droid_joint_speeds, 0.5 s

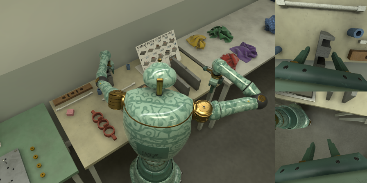R joints 106 75 -81 129 149 -129 33, 349 -327 1108, 0 -2 -100, 93 -36 1, 42. L joints 62 39 -30 46 84 -116 -114, 567 493 905, 0 1 -100, -59 81 0, 74. Torso joints 348. Base. Camera -687 -74 2221, 63 16 -76, 20 -98 -4

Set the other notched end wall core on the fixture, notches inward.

[0.00, 0.00, 0.00, 0.00, 0.00, 0.00, 0.00, 0.62, -0.02, -0.03, -0.01, -0.09, -0.08, 0.14, -0.11, 0.33, 0.000, 0.000, 0.000, 0.000]
